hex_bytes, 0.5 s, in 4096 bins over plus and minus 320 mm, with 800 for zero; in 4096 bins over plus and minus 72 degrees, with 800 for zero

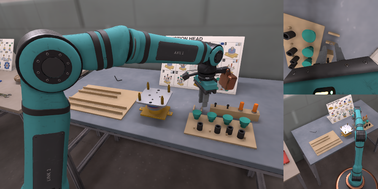R 243 444 648, 0 100 0, -13 0 99, 26. Camera 1315, -4 51 86, 100 8 0

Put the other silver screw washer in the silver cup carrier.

80580C894800800800C2C
